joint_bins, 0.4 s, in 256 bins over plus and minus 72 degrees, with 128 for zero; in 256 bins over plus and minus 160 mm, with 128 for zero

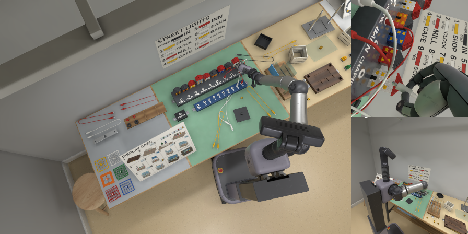R joints 100 23 29 78 -41 33 -70, 683 -101 117, 82 -18 -55, 35 91 22, 1, tips 15 28 90, 16 46 92, 5 38 52, -8 37 46. Torso joints 823. Base. Camera -34 352 1687, 28 3 -96, -21 -97 -9

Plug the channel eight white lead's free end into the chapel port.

124 126 126 129 131 137 122 0 127 127 128 128 128 128 128 128 128 128 128 129 128 128 128 128
